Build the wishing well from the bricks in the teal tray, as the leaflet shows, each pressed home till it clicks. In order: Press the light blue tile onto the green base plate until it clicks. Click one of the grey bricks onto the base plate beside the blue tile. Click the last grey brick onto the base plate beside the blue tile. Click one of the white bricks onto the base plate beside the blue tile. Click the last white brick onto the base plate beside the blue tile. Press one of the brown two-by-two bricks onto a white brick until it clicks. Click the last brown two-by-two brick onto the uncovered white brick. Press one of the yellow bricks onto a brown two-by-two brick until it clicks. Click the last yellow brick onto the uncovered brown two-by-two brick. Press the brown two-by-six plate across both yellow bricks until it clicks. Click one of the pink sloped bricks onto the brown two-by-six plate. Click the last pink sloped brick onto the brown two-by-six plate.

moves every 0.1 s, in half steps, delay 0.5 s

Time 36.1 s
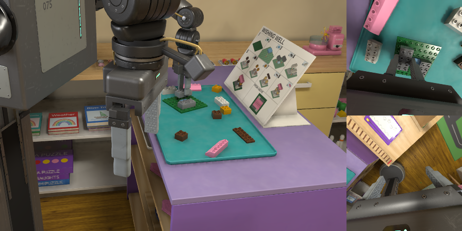C527 R488577371500600500475500403110e430498349 L512658614499600500558500419031e467556637

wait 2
L503504501500502500500
L503508501
L502510499
hold
L502502499
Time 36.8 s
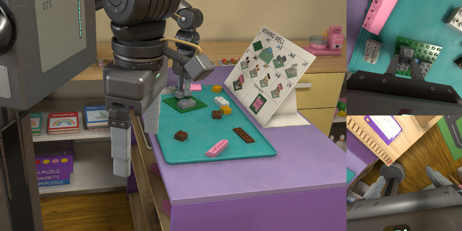C527 R488577371500600500475500403110e430498349 L512659613500600500558500419031e467556637

L502502499
L499504498
L499506498
L496504497
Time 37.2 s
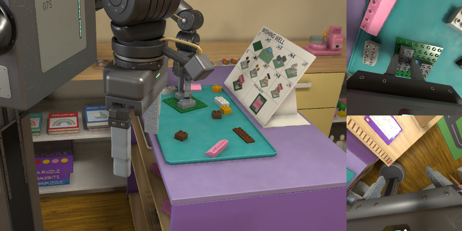C527 R488577371500600500475500403110e430498349 L513660613500600500558500418031e468557637

hold
hold
L500506500
L500516500
L500526500
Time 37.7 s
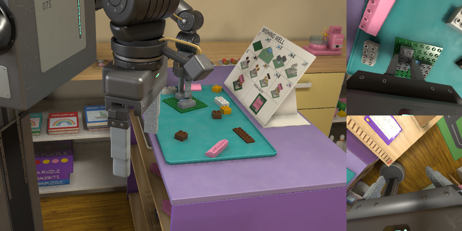C527 R487577371500600500475500403110e430498349 L513660613500600500558500418031e469557636

L500526500
hold
hold
L500512500
L500502500498500501510
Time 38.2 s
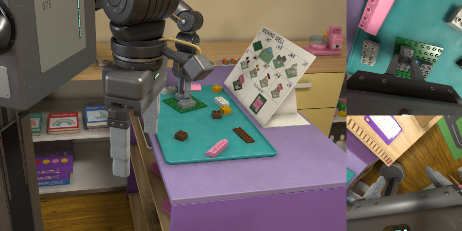C527 R487577371500600500475500403110e430498349 L513661613500600500558500418031e469557636

L500502500498500501509
hold
hold
L499492498
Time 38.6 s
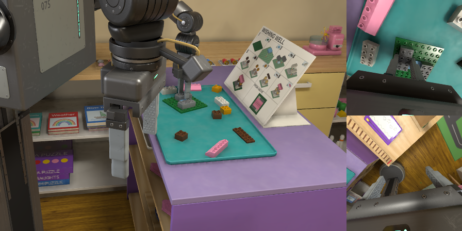C527 R487577371500600500475500403110e431498349 L513662613500600501558500418031e469557636

L500478500
L497460504500502500500
L483446515500508500500
L465440529500514500506
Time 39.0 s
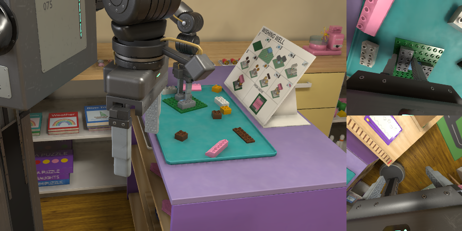C527 R488577371500600500475500403110e430498349 L513662613500600500558500418040e469557636

L442458549500516500500
L429484560500518500500
L432512561501518502500e420508511
L446530549501516502500e445512505
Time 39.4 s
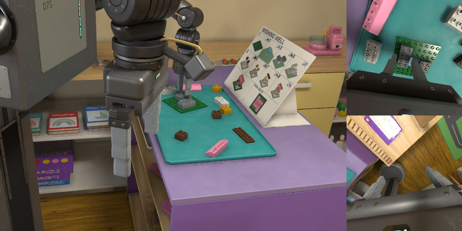C527 R488577371500600500475500403110e430498349 L512656614500600500557500418040e467556637

L468536530500512500500e474508502
L486534512
L496520502
hold
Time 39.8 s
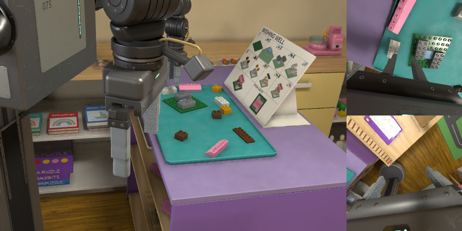C527 R487577371500600500475500403110e430498349 L500649624500600500546500411040e450556641

L500500500
hold
hold
hold
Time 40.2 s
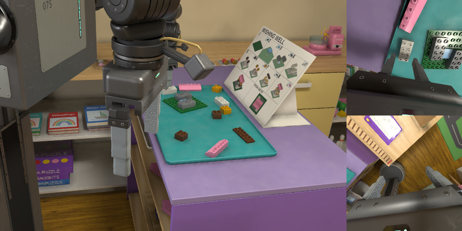C527 R488577371500600500475500403110e430498349 L495656629500600500540500408046e443557642

hold
L499516498
L499530498
L500532500
L501524502
L500512500
hold
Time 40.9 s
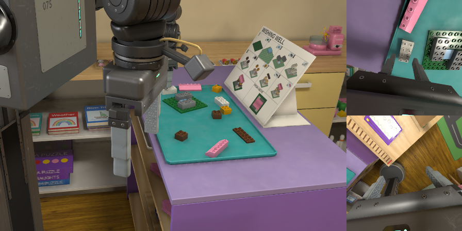C527 R488577371500600500475500403110e430498349 L495657629500600500540500408046e443557642

hold
L498500501500500500477
hold
hold
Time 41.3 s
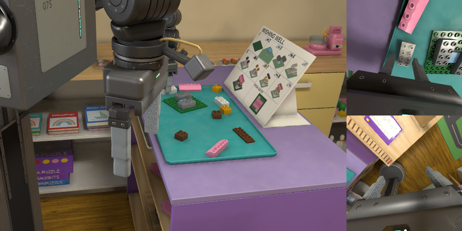C527 R488577371500600500475500403110e430498349 L495662629500600500540500408046e447557642

hold
hold
hold
L503480496500504500500
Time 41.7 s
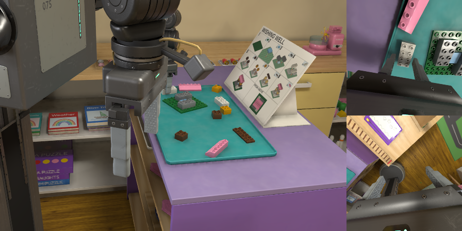C527 R487577371500600500475500403110e430498349 L495663629500600500540500408043e447557642

L506462495500514500500
L518454487500532500500
L527460478501548502500
L538470470501558502500
L546480466501560502500
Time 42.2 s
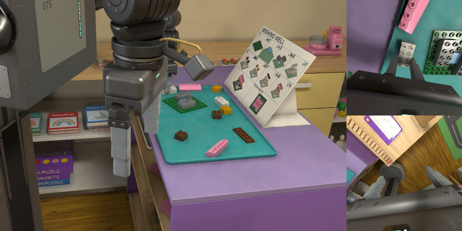C527 R488577371500600500475500403110e430498349 L494663629500600500540500408031e447557642

L546484466498560501500
L545484464498560501500
L543484465500560500500
L546484466500560500500
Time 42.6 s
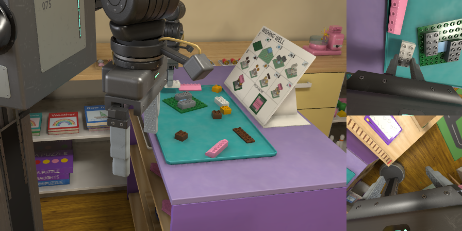C527 R487577371500600500475500403110e430498349 L498655627500600500520500402031e447556642

L546486466500562500500
L546488466500560500500
L542502468500558500500
L537516470500550500500
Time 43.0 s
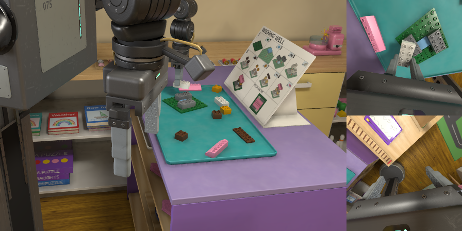C527 R488577371500600500475500403110e430498349 L508650618499600500471500404031e457555640

L524530481500534500500
L510534493500514500500
L500526500500504500500
L500512500
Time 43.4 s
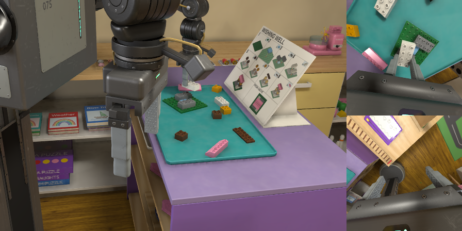C527 R488577371500600500475500403110e430498349 L518648611500600500433500426031e467555637

L500504500
hold
hold
hold
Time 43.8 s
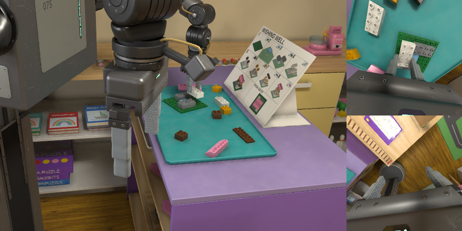C527 R488577371500600500475500403110e430498349 L522654608499600501419499441031e475556634

hold
hold
hold
L500508500
L498516501e506498499
